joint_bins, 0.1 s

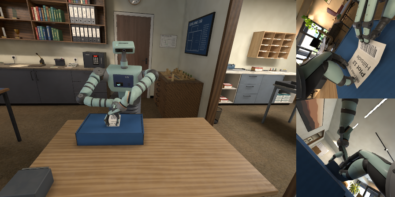R joints 65 28 -76 109 -8 -107 122, 552 14 113, 88 4 -48, 47 9 88, 1, tips 14 31 104, 18 45 105, 3 45 106. L joints 113 34 -116 58 -28 47 91, 651 23 98, 16 -3 -99, -9 100 -4, 35, tips 12 -15 104, 18 -63 105, 4 -64 105. Torso joints 181. Base. Camera 1423 233 566, -94 0 -35, -1 100 5

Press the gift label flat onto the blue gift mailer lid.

128 128 128 128 128 128 128 91 127 120 128 128 133 128 128 132 128 128 128 128 128 128 128 128 119 128 128 128 128 128 128 128 128 128 128 128 128 128
